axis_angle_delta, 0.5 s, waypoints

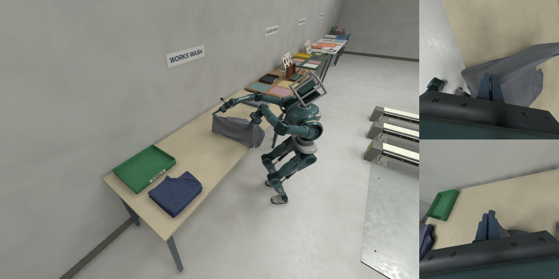R 769 -232 219, 83 3 -55, -20 -92 -34, 2. L 462 15 227, 42 -9 -90, 38 -88 27, 4. Base. Camera 793 1305 1110, 2 -78 -62, -100 -1 -2

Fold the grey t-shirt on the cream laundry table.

right position: 0.0 0.0 -0.4; rotation: 0.43 -0.88 0.21 0.1; gripper: 0.1
left position: 0.0 0.0 -0.4; gripper: 0.6
base: 0.0 0.0 0.0
